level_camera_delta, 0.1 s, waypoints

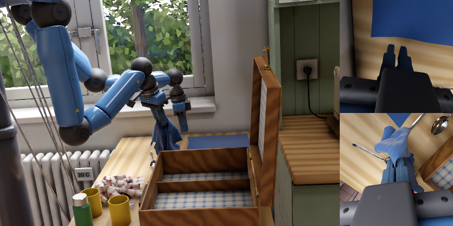R -77 482 1526, 21 95 21, 69 1 -72, 6. L 4 597 1770, 11 99 -1, -11 0 -99, 10. Base. Camera 659, -3 28 96, 100 10 0

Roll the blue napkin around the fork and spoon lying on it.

R478500529499484498499 L500500500500500500501 B500500500
